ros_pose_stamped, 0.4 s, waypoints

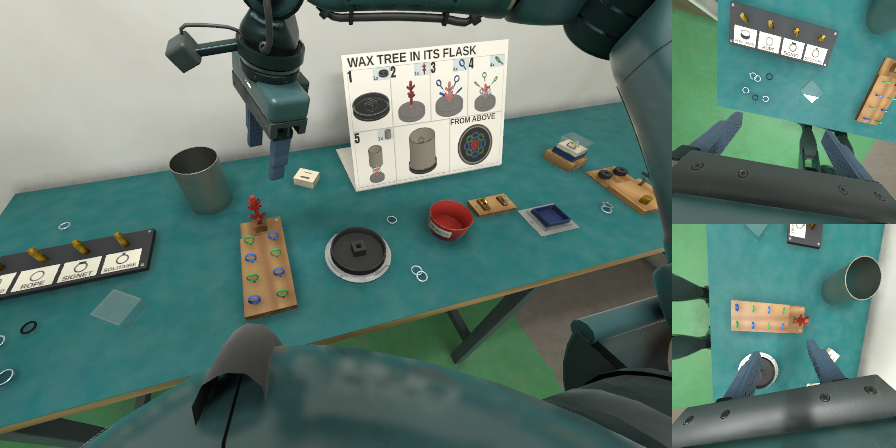R 468 -10 243, 14 21 -97, 94 29 20, 62. L 388 378 289, 0 0 -100, 0 -100 0, 110. Base. Head -15 48. Camera 105 -20 483, 64 -17 -75, -25 -97 0
right_pose: {position: {x: 0.4675, y: -0.0101, z: 0.2434}, orientation: {x: -0.581, y: -0.804, z: -0.126, w: 0.003}}
right_gripper: {position: 0.0624}
left_pose: {position: {x: 0.3879, y: 0.3783, z: 0.2887}, orientation: {x: 1.000, y: 0.001, z: 0.000, w: 0.000}}
left_gripper: {position: 0.1100}
base: {forward: 0.0000, left: 0.0000, turn_left: 0.000}
head: {pan: -0.257, tilt: 0.844}

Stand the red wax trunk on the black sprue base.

right_pose: {position: {x: 0.4917, y: 0.0060, z: 0.2216}, orientation: {x: -0.782, y: -0.599, z: -0.172, w: 0.001}}
left_pose: {position: {x: 0.3879, y: 0.3784, z: 0.2888}, orientation: {x: 1.000, y: 0.001, z: 0.000, w: 0.000}}
base: {forward: -0.0004, left: -0.0002, turn_left: 0.000}
